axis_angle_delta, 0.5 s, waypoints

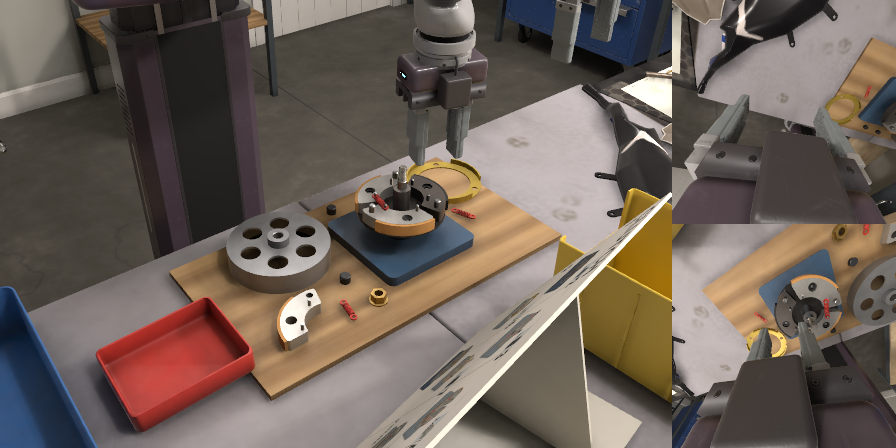R 448 98 140, 0 0 -100, -26 -97 0, 40. L 404 400 193, 1 1 -100, 18 -98 -1, 94. Base. Camera 1022 -412 596, -68 42 -60, 54 84 -2

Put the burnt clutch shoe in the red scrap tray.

right position: -0.2 0.0 -6.3; rotation: 0.84 -0.54 0.04 0.1
left position: 0.0 0.0 0.0
base: 0.0 0.0 0.0
